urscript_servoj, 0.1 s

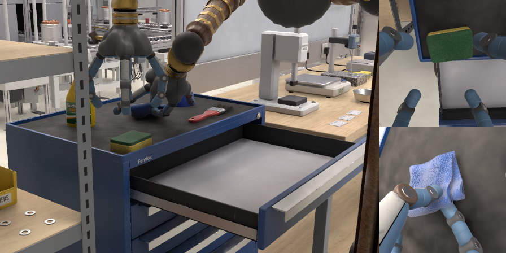R joints 22 96 -115 122 46 -95 -48, 668 -84 1002, 65 -30 -70, -63 29 -72, 4, tips 0 -13 180, 125 0 174, -4 10 178, -120 0 175. L joints -68 92 88 128 87 90 -108, 533 179 1085, 0 1 -100, 67 -74 -1, 115, tips 0 67 179, 67 0 179, 0 -67 179, -67 0 179. Torso joints 372. Camera -304 1051 1356, 57 -77 -27, -80 -60 1
servoj([0.3788, 1.6781, -2.0117, 2.1271, 0.7971, -1.6610, -0.8385]) # right
rq_move(250) # right
set_thumb([0.000, -0.013, 0.180]) # right
set_index([0.125, 0.000, 0.174]) # right
set_middle([-0.004, 0.010, 0.178]) # right
set_ring([-0.120, 0.000, 0.175]) # right
servoj([-1.1877, 1.6054, 1.5403, 2.2337, 1.5232, 1.5682, -1.8789]) # left
rq_move(106) # left
set_thumb([0.000, 0.067, 0.179]) # left
set_index([0.067, 0.000, 0.179]) # left
set_middle([0.000, -0.067, 0.179]) # left
set_ring([-0.067, 0.000, 0.179]) # left
set_torso([0.372])

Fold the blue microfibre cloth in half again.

servoj([0.3754, 1.6772, -2.0095, 2.1317, 0.7990, -1.6676, -0.8339]) # right
rq_move(217) # right
set_thumb([0.000, -0.027, 0.179]) # right
set_index([0.147, 0.000, 0.157]) # right
set_middle([0.000, 0.027, 0.179]) # right
set_ring([-0.142, 0.000, 0.161]) # right
rq_move(105) # left
set_ring([-0.068, 0.000, 0.179]) # left
